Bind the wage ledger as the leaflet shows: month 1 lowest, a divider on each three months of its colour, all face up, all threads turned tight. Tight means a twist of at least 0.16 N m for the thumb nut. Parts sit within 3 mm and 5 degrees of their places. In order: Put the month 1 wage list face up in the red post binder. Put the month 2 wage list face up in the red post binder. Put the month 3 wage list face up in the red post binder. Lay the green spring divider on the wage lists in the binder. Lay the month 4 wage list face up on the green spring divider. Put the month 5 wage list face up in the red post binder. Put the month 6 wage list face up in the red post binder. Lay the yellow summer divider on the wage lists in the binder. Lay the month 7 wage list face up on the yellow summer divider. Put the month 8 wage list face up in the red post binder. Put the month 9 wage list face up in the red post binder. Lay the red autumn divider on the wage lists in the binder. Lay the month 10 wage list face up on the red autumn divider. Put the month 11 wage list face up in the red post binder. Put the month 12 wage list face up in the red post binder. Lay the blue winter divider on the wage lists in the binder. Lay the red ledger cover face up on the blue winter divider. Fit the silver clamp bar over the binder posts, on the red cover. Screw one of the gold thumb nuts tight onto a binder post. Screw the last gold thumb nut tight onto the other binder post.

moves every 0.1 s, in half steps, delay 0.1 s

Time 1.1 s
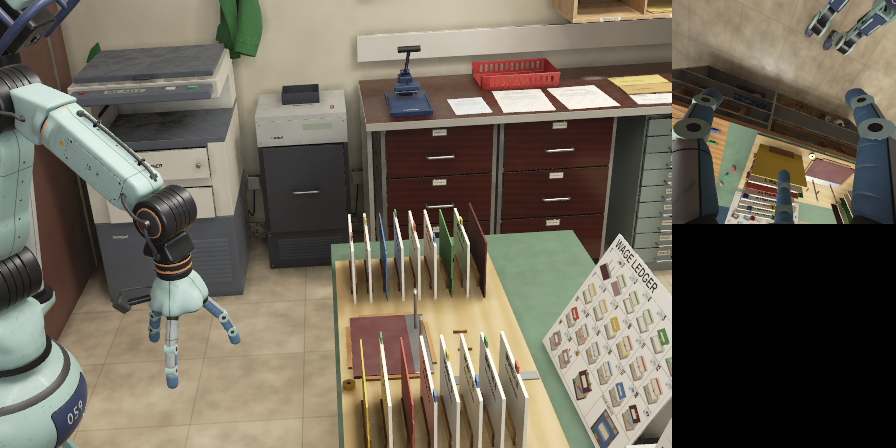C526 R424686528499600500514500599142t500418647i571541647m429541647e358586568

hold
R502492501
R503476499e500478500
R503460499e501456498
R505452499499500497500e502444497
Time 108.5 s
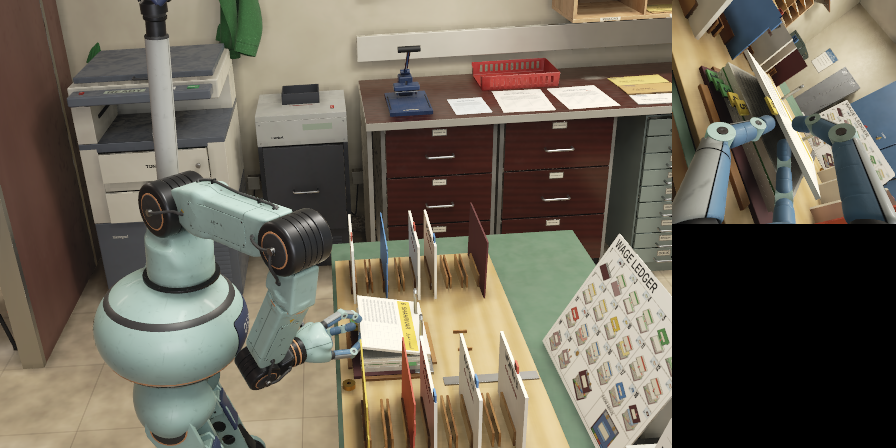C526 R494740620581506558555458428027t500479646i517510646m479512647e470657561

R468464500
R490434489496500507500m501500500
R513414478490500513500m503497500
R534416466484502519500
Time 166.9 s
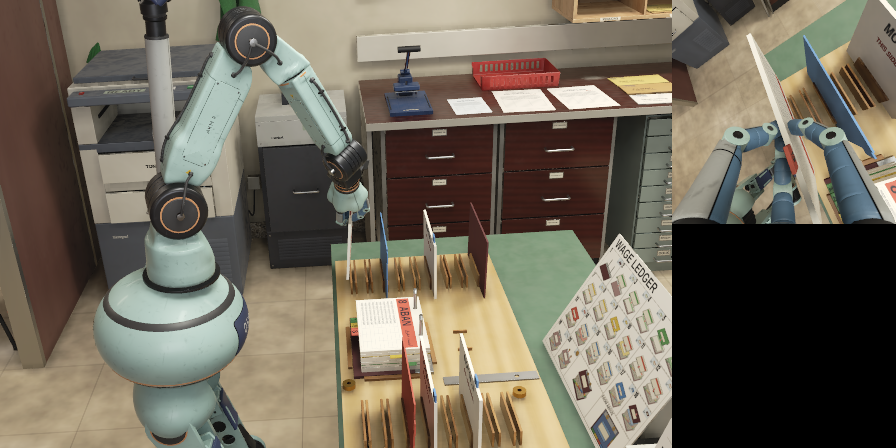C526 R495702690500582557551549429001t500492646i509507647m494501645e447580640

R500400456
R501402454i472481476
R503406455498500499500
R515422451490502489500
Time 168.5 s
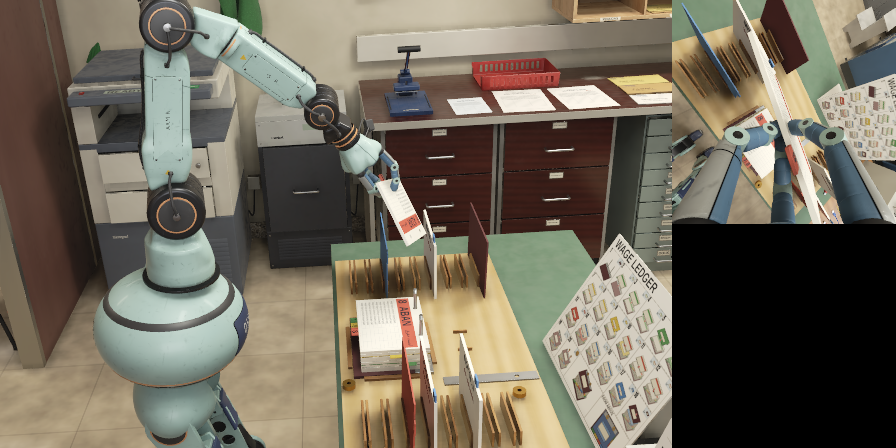C526 R520675653557581515552478417001t500493645i509507647m494500645e417571631

R529530482492498474500
R528532484494498475500
R530538480493496473500
R535548476491492467500
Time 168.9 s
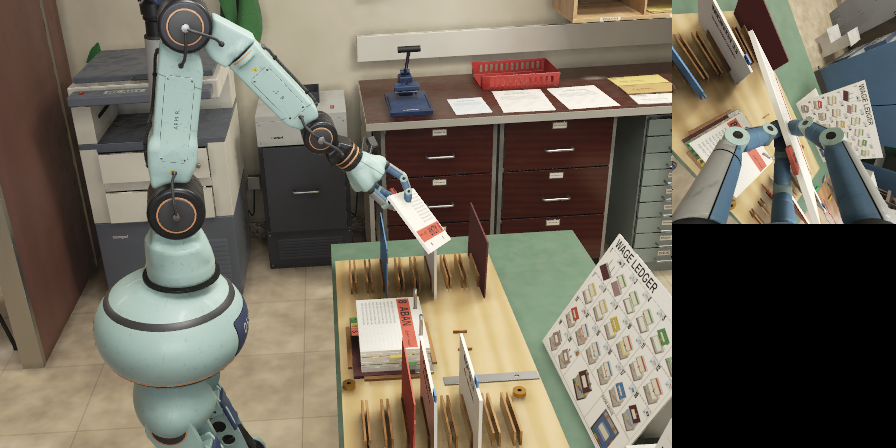C526 R527682650571569512548464420001t500493645i509507647m494500645e427572632

R535552472492490465500
R531554467496486467500
R522552462500482468500
R512550459502478469500
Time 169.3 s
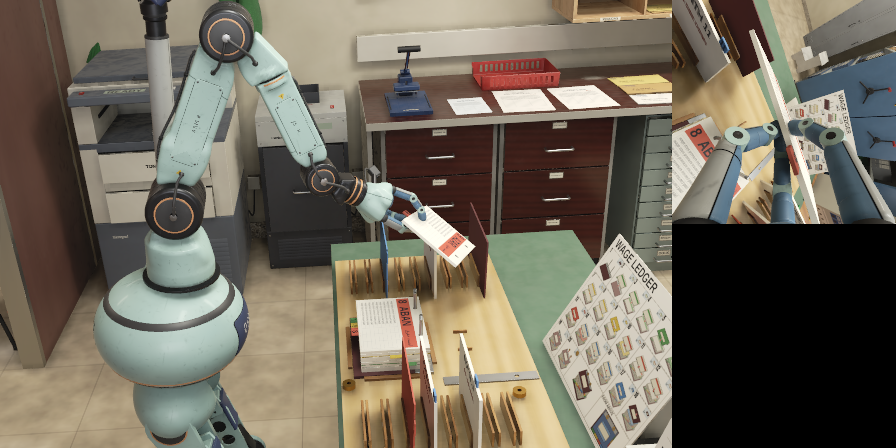C526 R534693643584551519546451426001t500493645i509507647m494500645e449580631

R501546459504478470500
R487542458505476471500
R471540458508476470500
R460538458508478470500
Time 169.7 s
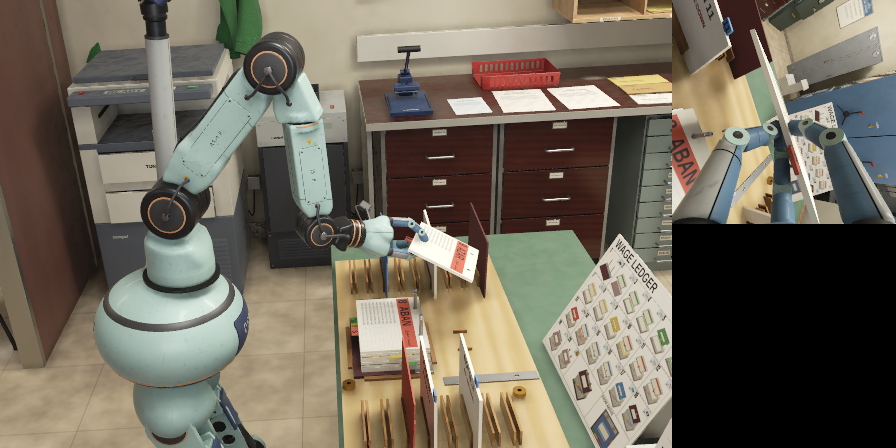C526 R532701635588531536547444432001t500493645i508507647m493500645e469595616

R450538459510478471500
R442538461510478471500
R429544463510478471500
R421548465513480470500i473480477
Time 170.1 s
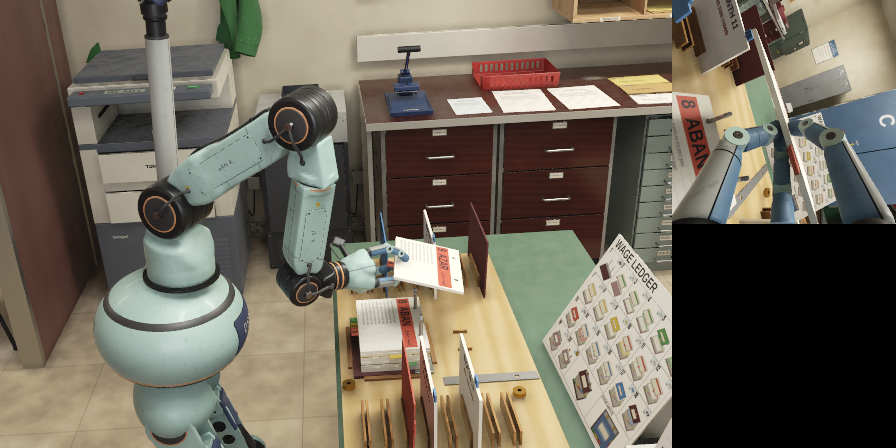C526 R519709627585510552546439435001t500493645i508508647m493500645e478617591

R421550473510484476500
R425554482507490481500
R442548492503494490500
R462538498
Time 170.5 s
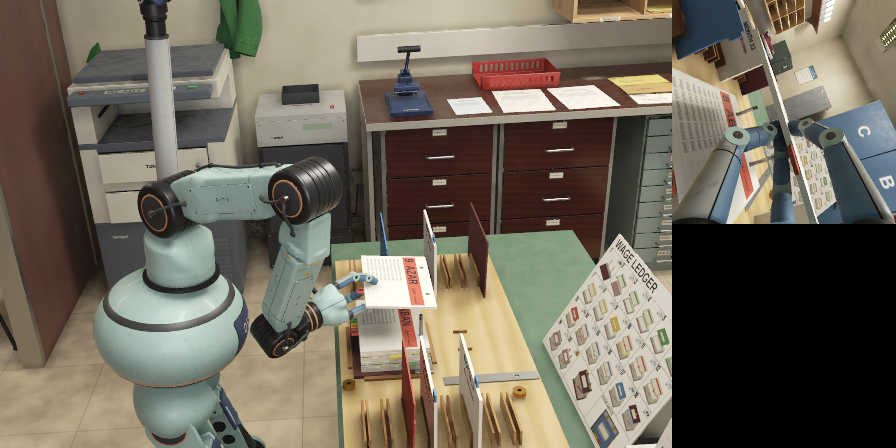C526 R503719623581494558543438434001t500493645i508507647m493500645e476640571

R480522502
R494510503
hold
hold
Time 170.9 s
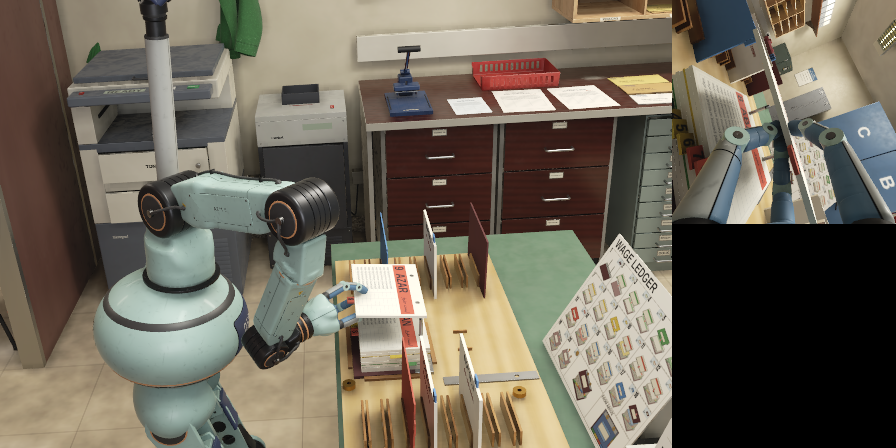C526 R500722623581495559543437435001t500493645i508507647m493500645e475644569

R504512498497500498500
R507524495494500499500
R507526495
R505522499497502498500
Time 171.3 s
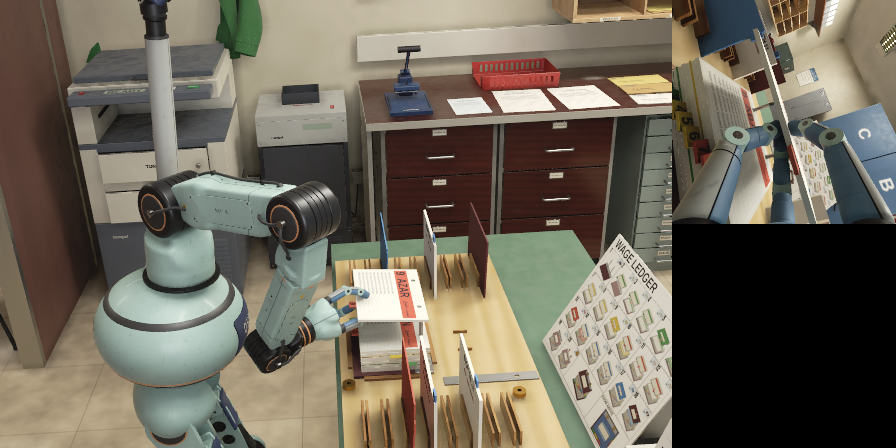C526 R502726623581496559543435437001t500493645i508507647m493500645e476647568

R503520499
R501516498
R501514498
R500514500
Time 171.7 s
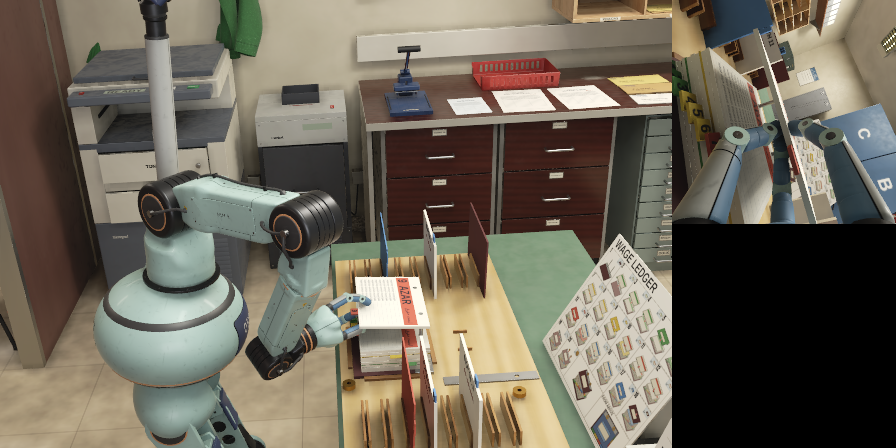C526 R502730622581496558542434437001t500493645i508507647m493500645e477651568

hold
R500502500
hold
hold
R500502500500500504500
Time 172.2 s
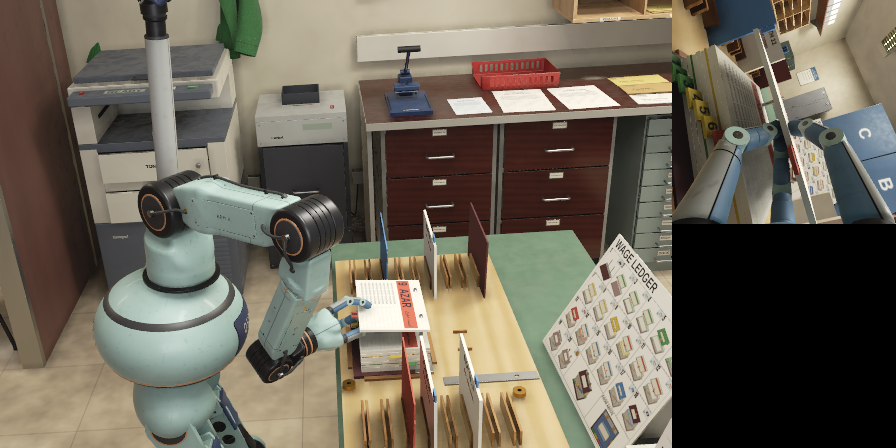C526 R502731622581496558542434437001t500493645i508507647m493500645e477652568

R500504500499500509500
R500506500500500512500
R501506498501500514500
R501506498500500512500
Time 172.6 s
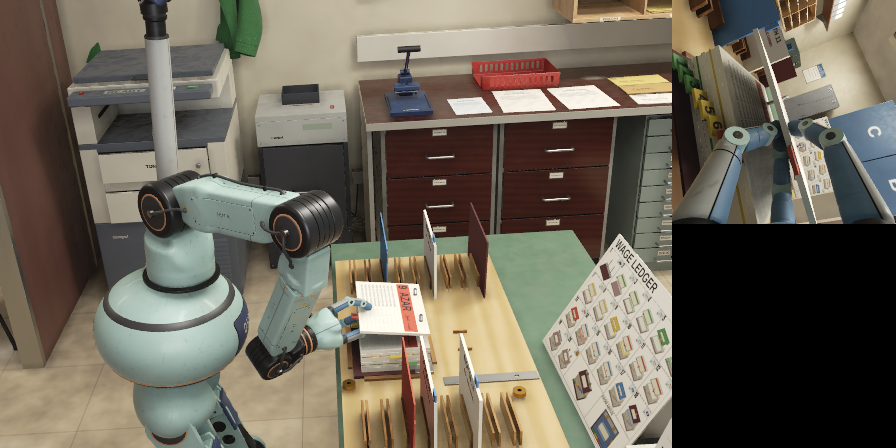C526 R502733622581504558548439437001t500493645i508507647m493500645e476649569

R500504500499500509500t500516490i479484484m521491485
Rt500506497i492494496m508497496
Rt500499500i501500500m499500500
R500500500t500497500i502501500m497501500
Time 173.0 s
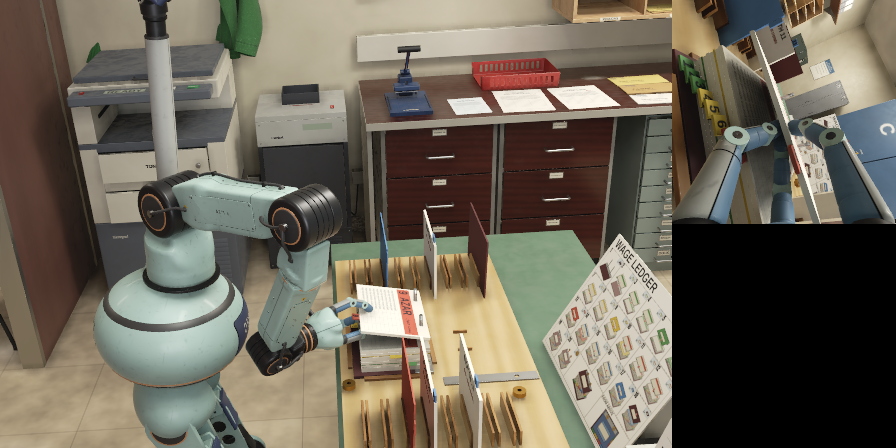C526 R502733622581507558550440437003t500491646i509508648m492500646e476647569

Rt500495500i504502499m496502500
Rt500495500i505501499m495506500
Rm495507500
Ri502499500m495508501
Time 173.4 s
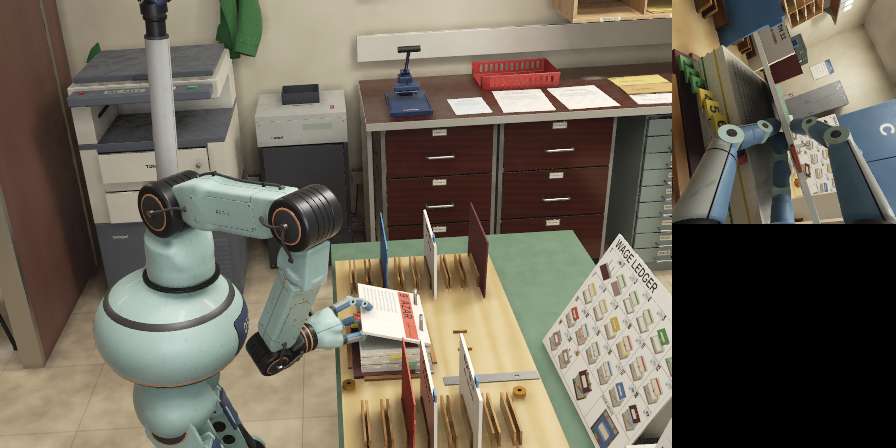C526 R502733622581507558550440437013t500486646i514510647m487503646e476648569

Rt500498500m497508501
Rm498507501
hold
Rm500505501
Rm501504501
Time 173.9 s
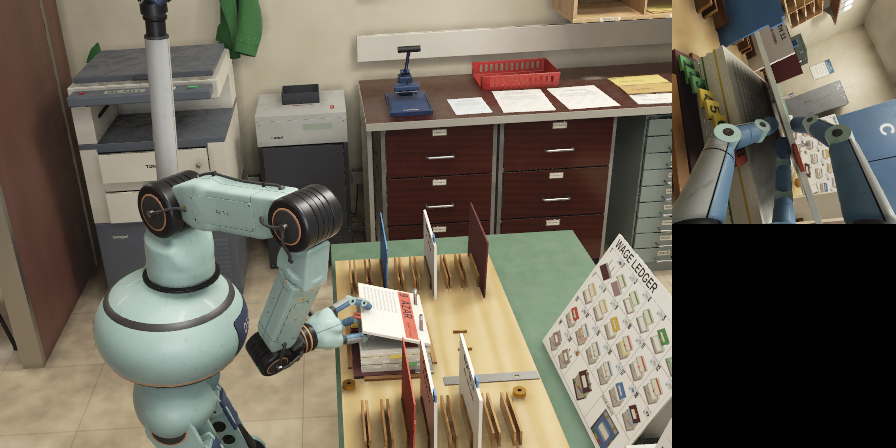C526 R502733622581507558550440437019t500484646i514509647m483510647e476648569

R498500499t500499501i501500500m500504501
R488500500
R475500499t500498500i502501500
R468502500m502502500
R465504500t500497500i503501500m500502499
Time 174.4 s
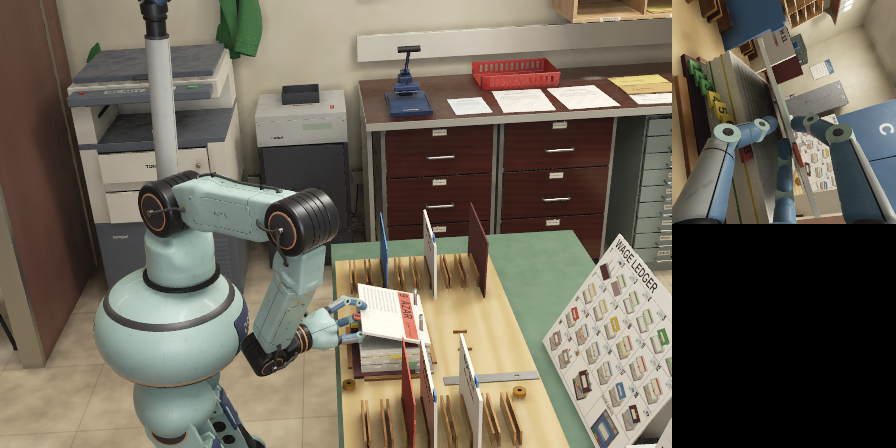C526 R498734622581507558550440437022t500482647i516509647m482512648e473649565

R462504501i502501500
R459502499t500498500m500501499
R456490500m500500499
R461474500
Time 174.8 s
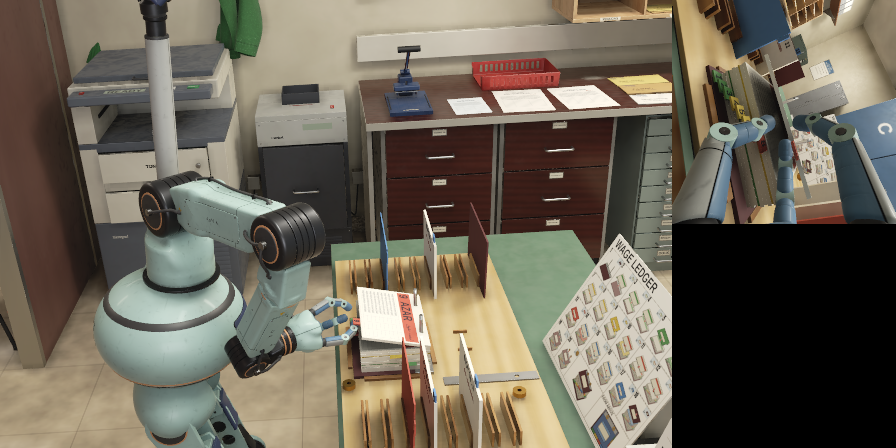C526 R489733622581507558550440437026t500480647i518510647m482513647e466652558

R483446485497500505500m501499500
R510426467494502510500m500498500
R534432446487506518500
R547450430483510525500m500498500
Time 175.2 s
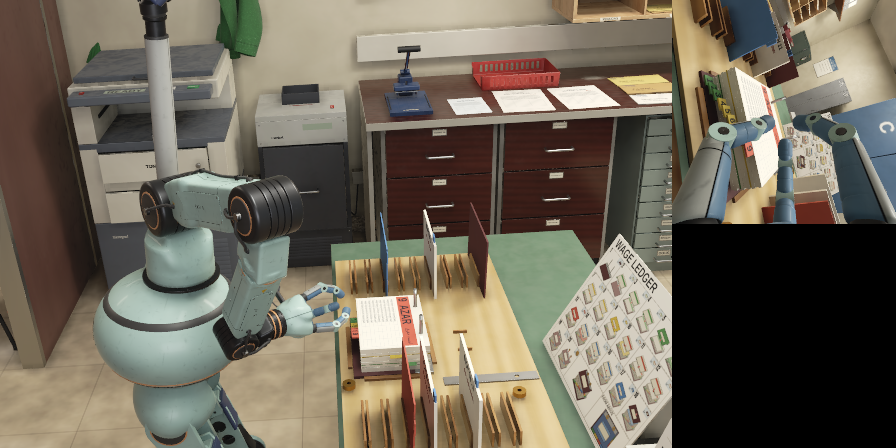C526 R491719613582519554554441440025t500479647i518510647m482511646e459628560

R551464428481514528500
R548472433479516527500
R541474441480518526500
R537474445482520527500
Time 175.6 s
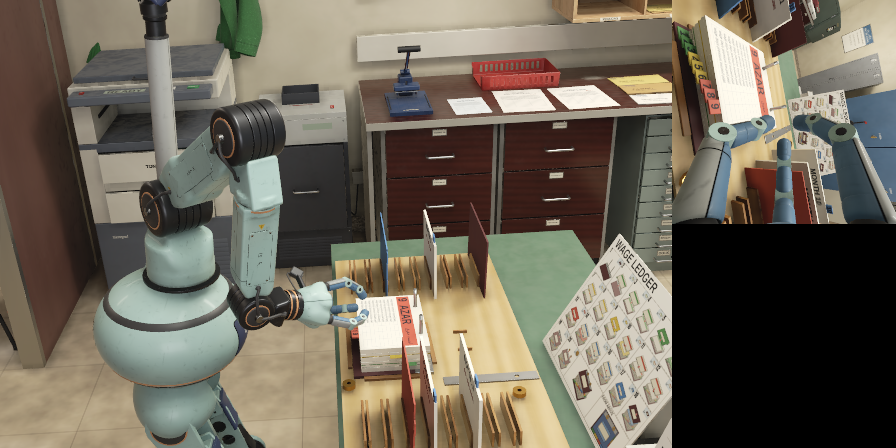C526 R501714599581543540559444441025t500479647i518510647m482510646e453603576

R531476451482522527500
R528476456480522526500
R526478460480520526500
R523478460480522526500
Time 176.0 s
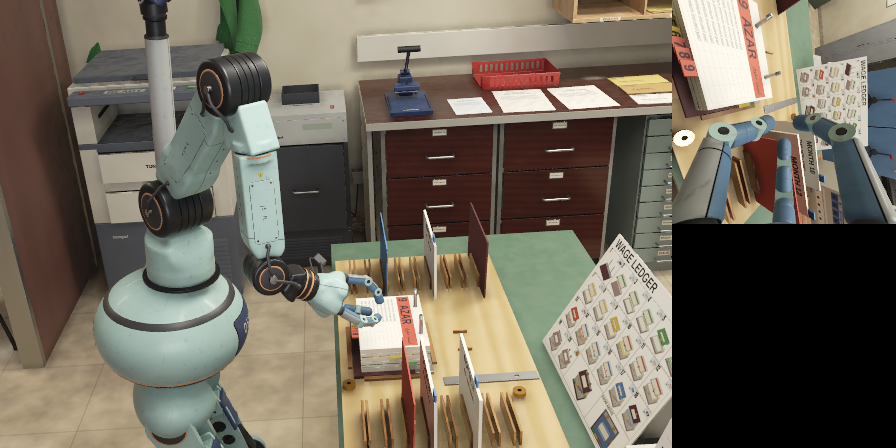C526 R506710590576560523560447440025t500479647i518510647m482510646e448588593

R521480464480522526500
R520480465480522526500
R520480465480522526500
R518482464480524526500
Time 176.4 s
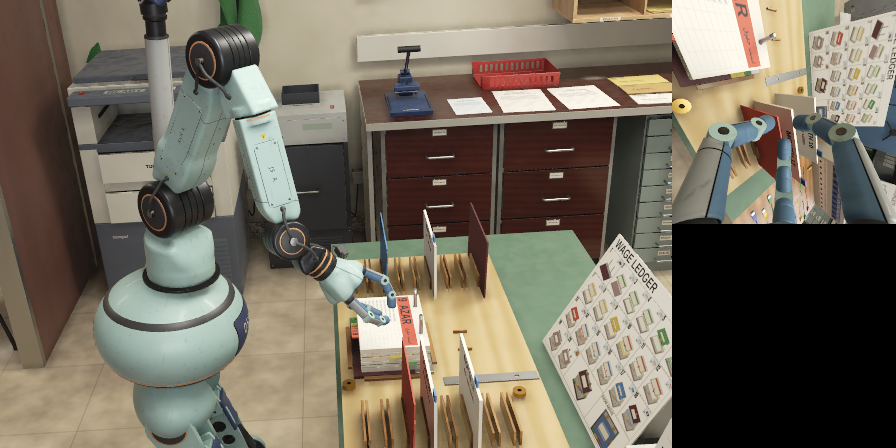C526 R510707581565576501560449438025t500479647i518510647m482510646e442580606

R517484466480522526500
R516486468480522526500
R515486470480524526500
R514488471480524526500
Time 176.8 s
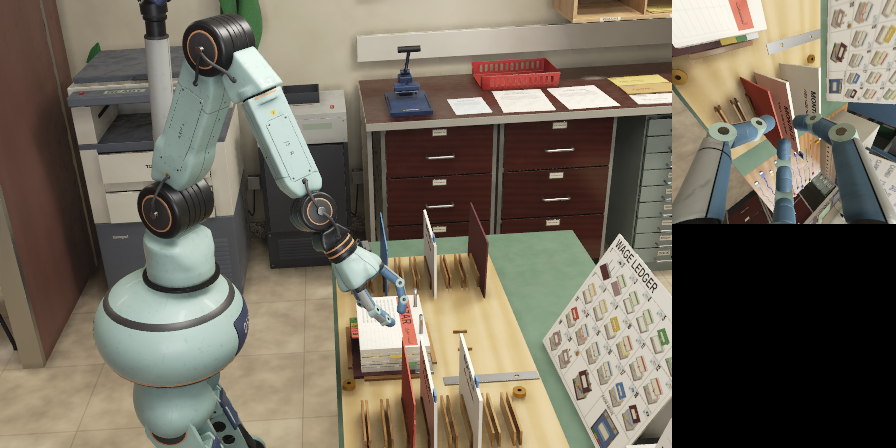C526 R513704573549585480558451435025t500479647i518510647m482510646e442579613

R514490471480522526500
R513492470481522524500
R512492472480524523500
R512496475480524523500
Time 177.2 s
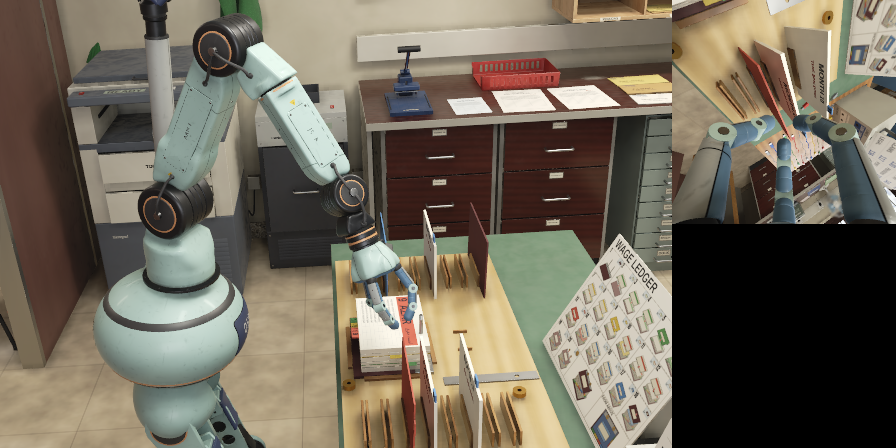C526 R515702567528588461556452432025t500479647i518510647m482510646e447580615

R511504477480524523500
R510516478480524523500
R509536480483520520500
R507554483486516515500
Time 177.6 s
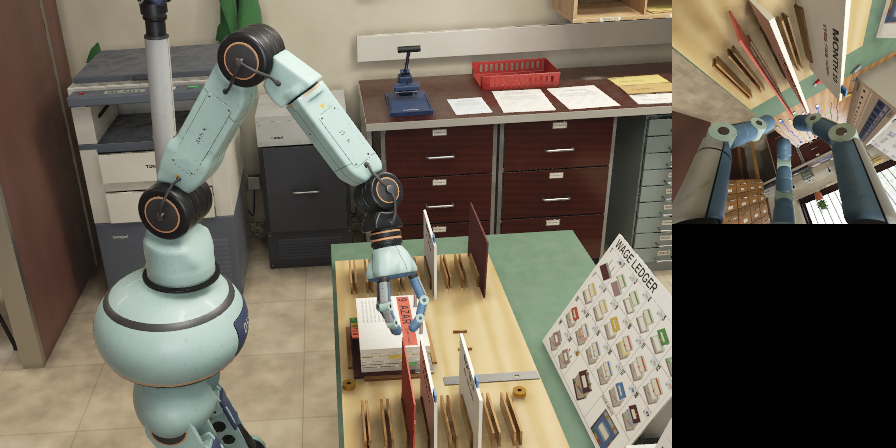C526 R517705561506584446552451430025t500479647i518510647m482510646e459587614

R502554492491510508500
R500544500
R499524502
hold
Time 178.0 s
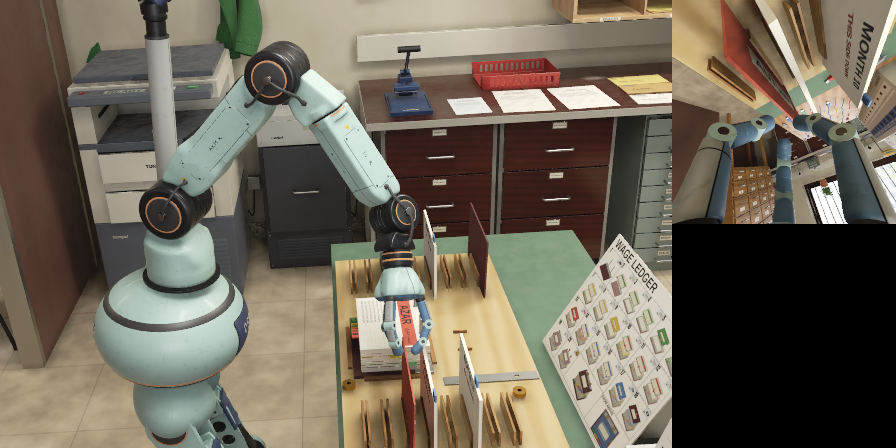C526 R517715560500582442550450429025t500479647i518510647m482510646e467594613

hold
hold
hold
R503514499
R505528499t500504500i497498500m503498500
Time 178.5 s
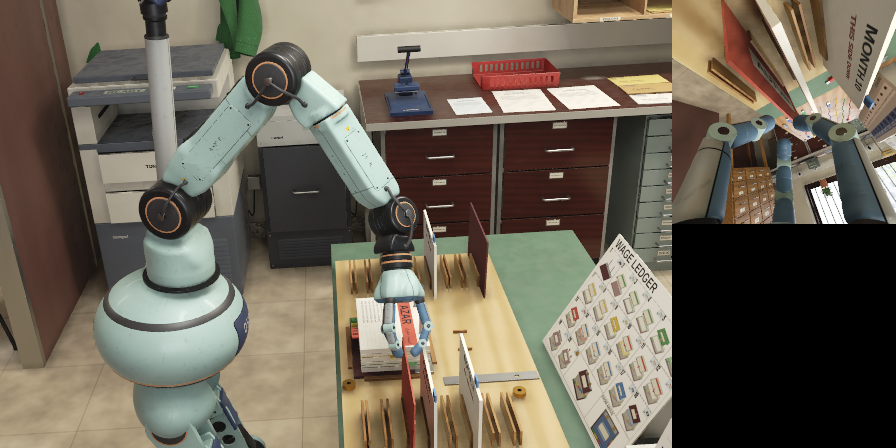C526 R517716560500582442551450430025t500479647i518510647m482510646e468595613

R505534499t500506498i492496497m507496497
R503532499t500503500i497499500m503498500
R500530500t500507497i491495495m509495496
R499524502t500498501i502501501m498501501
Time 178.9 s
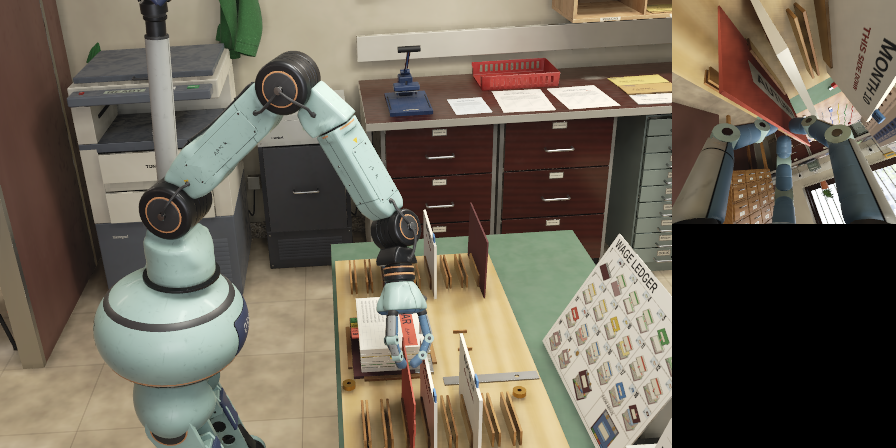C526 R518722560500582442550450430014t500484646i512508645m487507645e472599611

R499514502t500499501m498501501
R500506500i506503503
Rt500499501i506502503
Rt500505500i501499502m503499501
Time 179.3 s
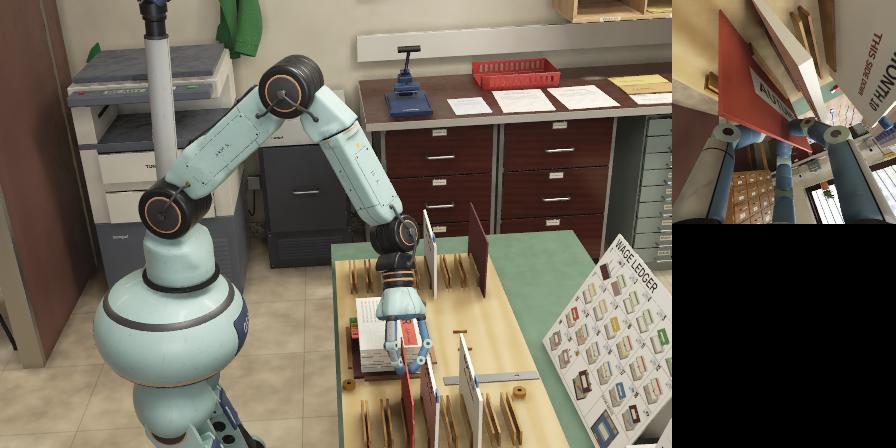C526 R518724560501582442550450430015t500483647i511508645m486508646e473600611

Ri499498502
Rt500505500i498497501m504498500
Rt500505500i497497500m505497500
Rt500505500i496496500
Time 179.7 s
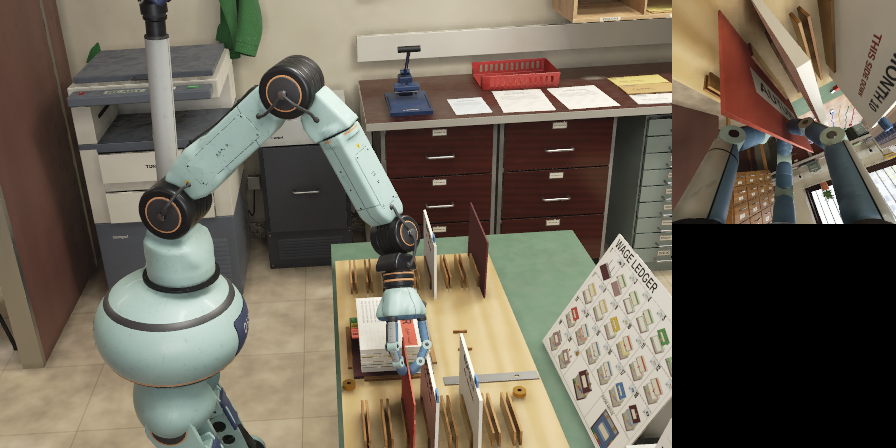C526 R518724560501582442550450430007t500488647i510506647m489506647e473600611

Rt500505500i500499500m504497500
R500500500t500506499m501499499
Rt500506497i492495495m507496496
Rt500513492i481489488m516491489
Rt500514491i480488487m517491489
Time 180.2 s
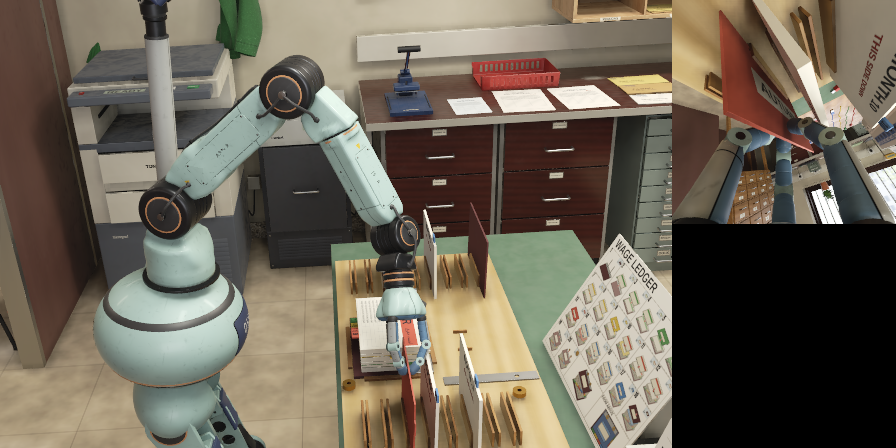C526 R518724560500582442551450430000t500493647i509506647m494503645e473600611

Rt500515491i479487486m517491488
Rt500516490i478487484m518490487
hold
Ri477486483m519490486
Rt500518488i475485480m521489483
Rt500520487i472483478m524487481
Rt500521485i471483476m525487479
Rt500521486
R502498501m524487480
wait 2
R500478500
R501454503
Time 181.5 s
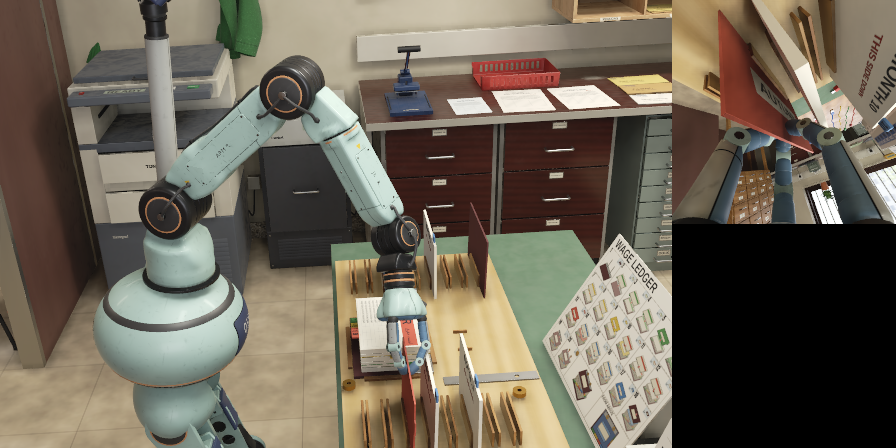C526 R518721560501582442551450430000t500493646i508505647m495502645e472599611

R499432506
R498418511
R500408523
R500406535i472483477
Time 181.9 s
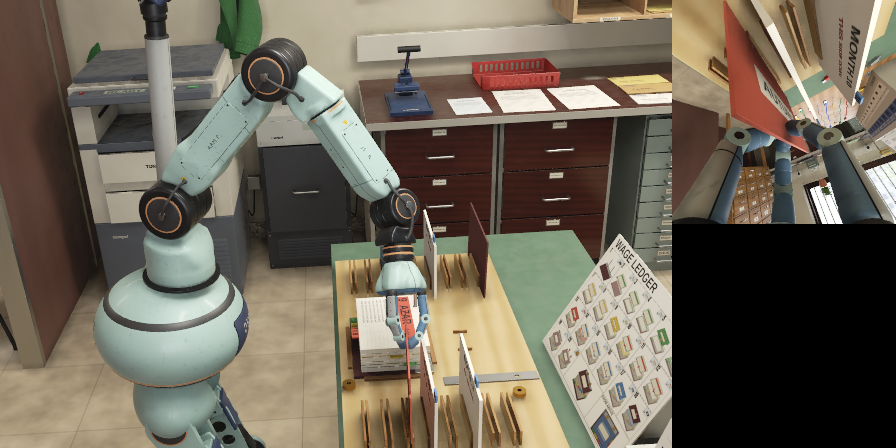C526 R518706563501582443551450430000t500493646i507505646m494502645e462590616

R499404541
R499404541
R501404542
R501406542503500499500
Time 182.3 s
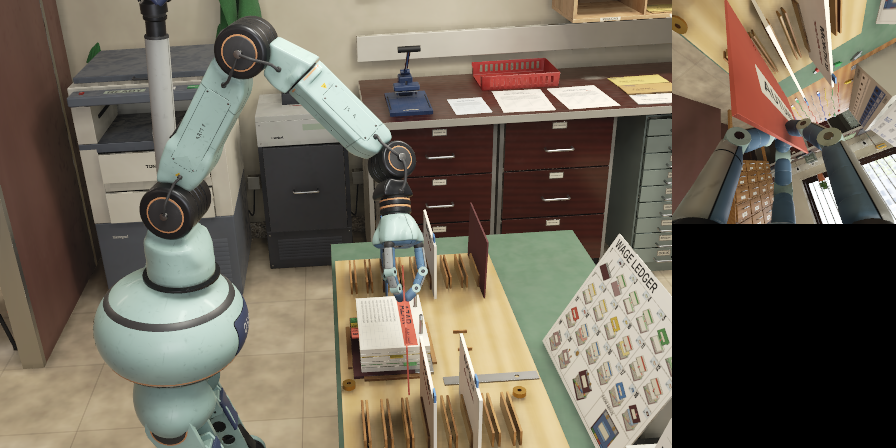C526 R518685572501582443551450430000t500493646i507505646m494502645e450581622

R507420536511496490500
R516436528518494481500
R519458518521492475500
R520476514521492473500
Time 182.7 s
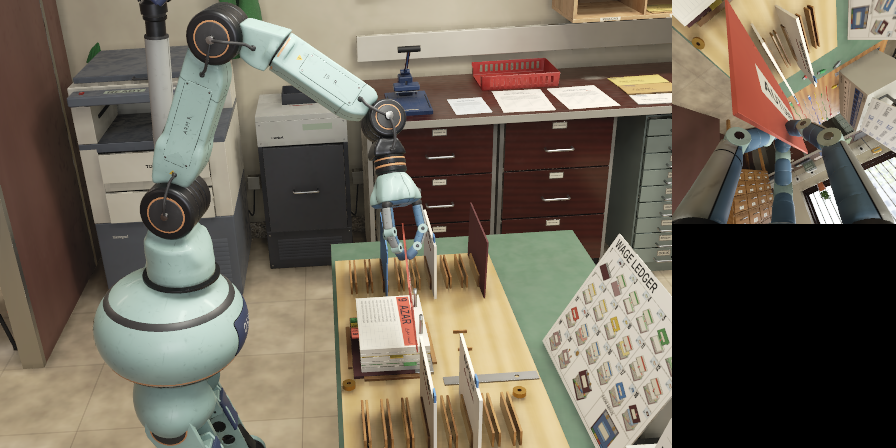C526 R521671579516587454547453426000t500493646i507505646m494502645e438575625

R521488512520492470500
R521496512520492470500
R520504514518492469500
R521510515516494468500
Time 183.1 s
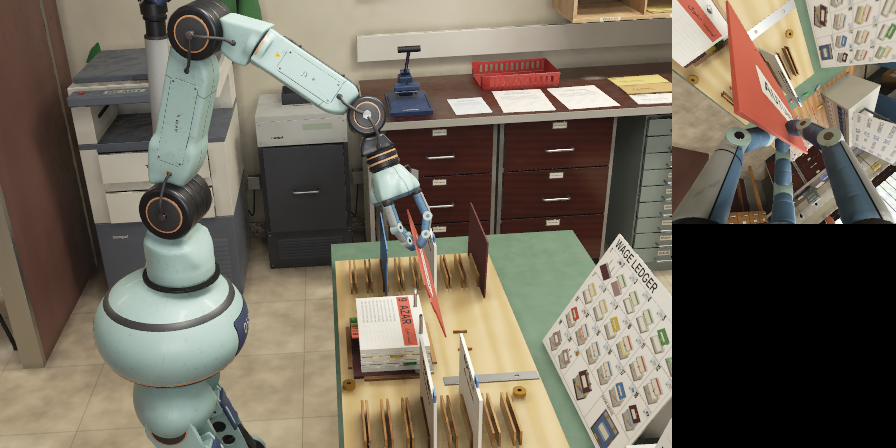C526 R527671583538587468540453421000t500493646i507506646m494502645e431573625

R520518517513494466500
R519526518511494465500
R517534519509496464500
R515544522508498463500
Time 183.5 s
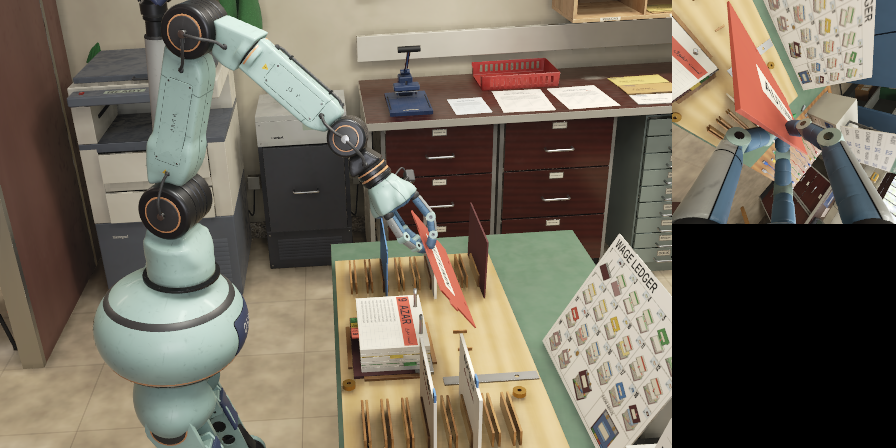C526 R531675586558578476532451419000t500493646i507506646m494501645e430573624

R512550530508498463500
R511554537507500465500
R510556543505502464500
R509556549502506464500
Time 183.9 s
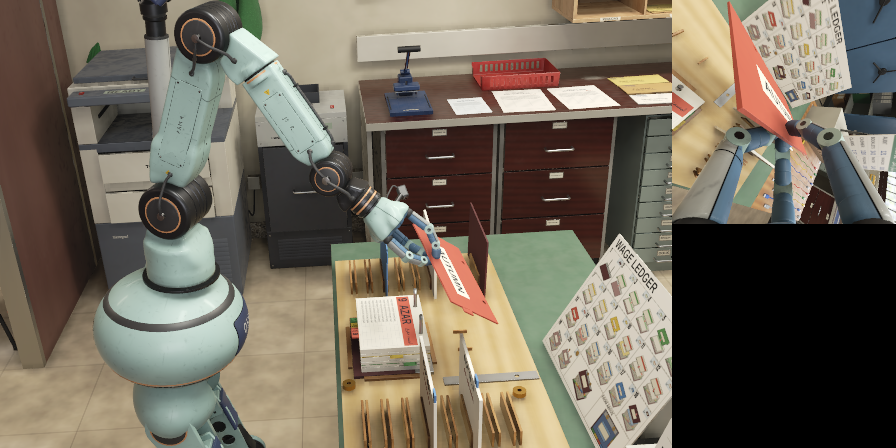C526 R534686593577561479518448416000t500493646i507506646m494501645e439576622

R505556559501512466500
R500554563499516467500
R493552568493520468500
R484548572492520470500
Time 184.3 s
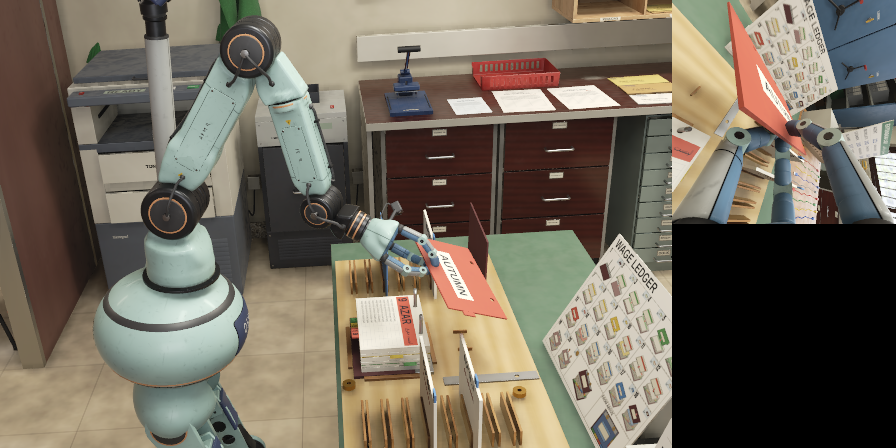C526 R535697606586541469495446416000t500493646i507506646m494501645e460587627

R468546574490520469500
R456544572490520469500
R443544571489520471500
R432544569488518472500
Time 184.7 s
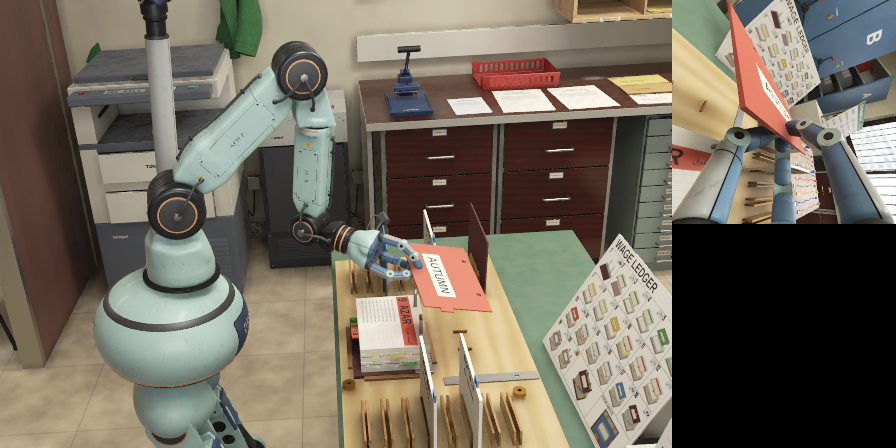C526 R525706621586520454471443423000t500493646i507506646m494501645e478607650

R423546561488516472500
R419548552490514473500
R422550538491510479500
R430550524494506487500
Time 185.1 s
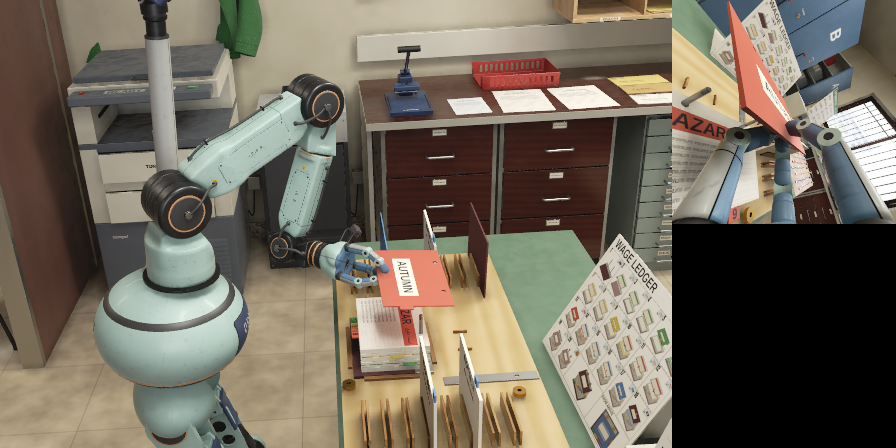C526 R508715631583501445455444431000t500493646i507506646m494501645e480632679

R448544509
R469534501
R487518499
R496508500
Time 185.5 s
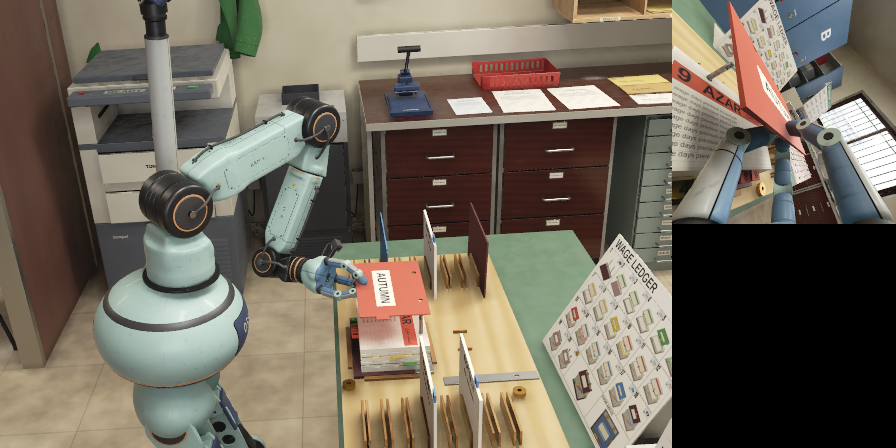C526 R500722632583498444452444432000t500493646i507506646m494501645e478644688

hold
hold
hold
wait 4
R503514499496500502500
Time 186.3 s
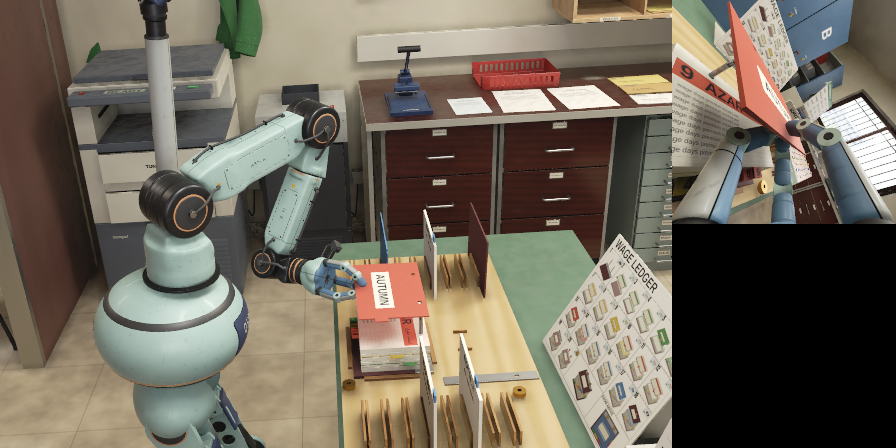C526 R500722632583498444452444432000t500493646i507506646m494501645e478644688

R504526498493502505500
R504528498493502505500
R503524499495500504500
R501522498496500502500
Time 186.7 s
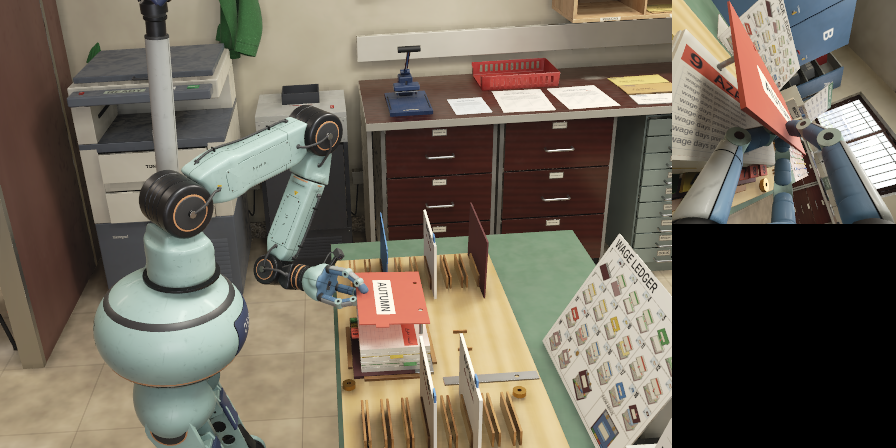C526 R501727632582498443454440435000t500493646i507506646m494501645e479649687

R500518500
R500516500
R500512500
R500508500
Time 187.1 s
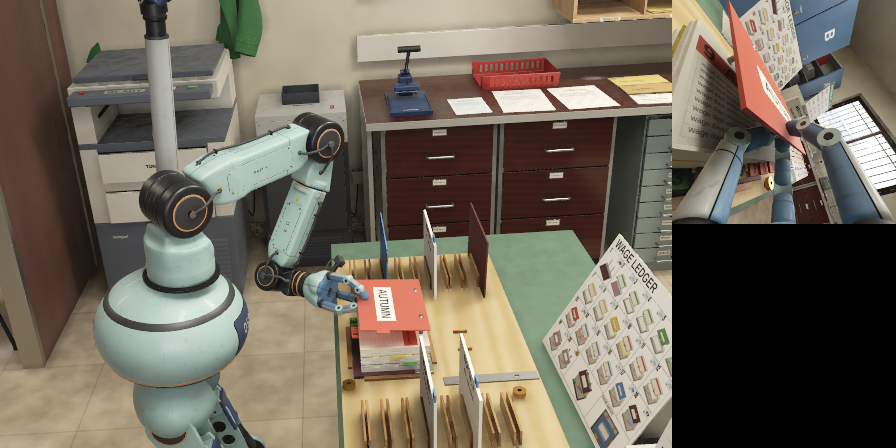C526 R501731632582498443454439436000t500493646i507506646m494501645e480653688

hold
hold
hold
R500498500501500505500
R502498501500500512500
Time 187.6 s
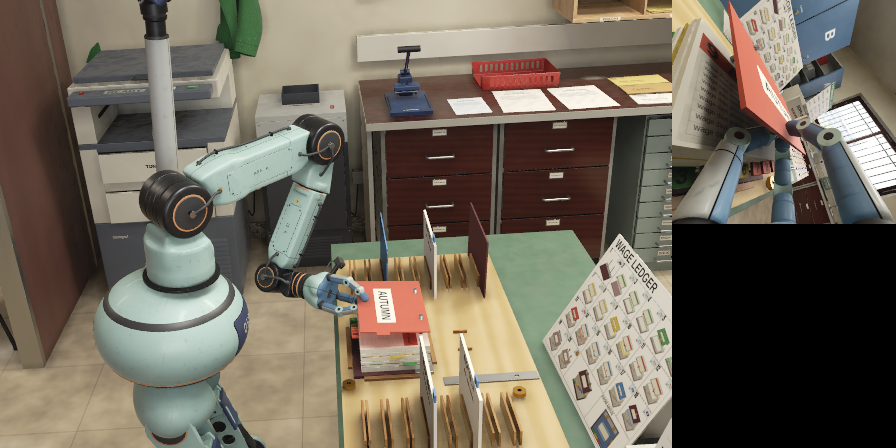C526 R501732632582499443454439436000t500493646i507506646m494501645e480653688

R502498501498500515500
R503500499500500516500
R503500499501500514500
R500500500501500510500t500516490i479486484m520490486
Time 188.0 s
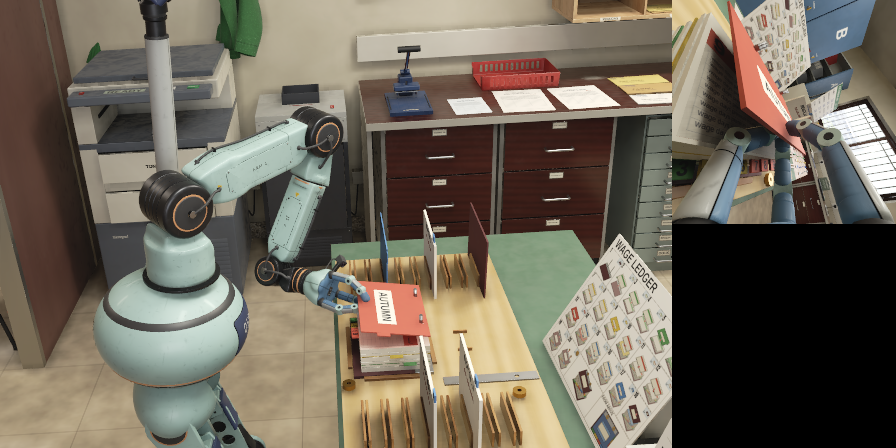C526 R502732632582508443461434436000t500493646i507506646m494501645e479647687

R500500500500500504500t500506497i492495496m507497496
Rt500499500i501500500m499500500
Rt500497500i503502500m497502500
Rt500496499i503502499
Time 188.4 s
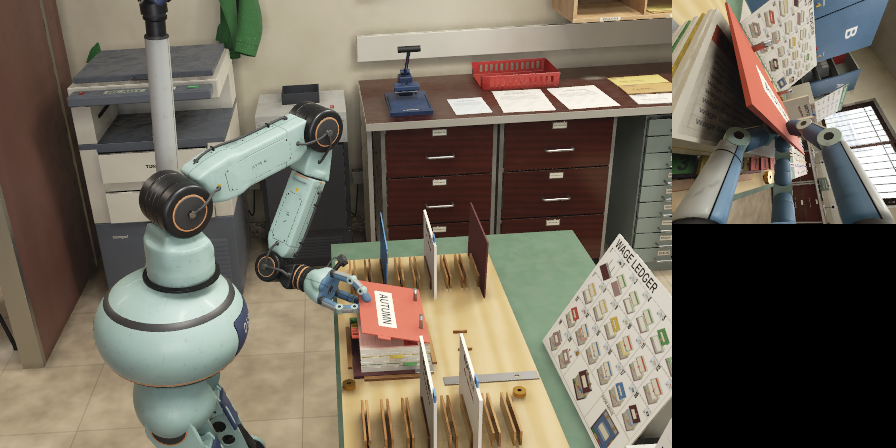C526 R502732632582510443464433436002t500491646i509507647m493502645e479645686

Rm498501500
hold
Rm499501500
hold
hold
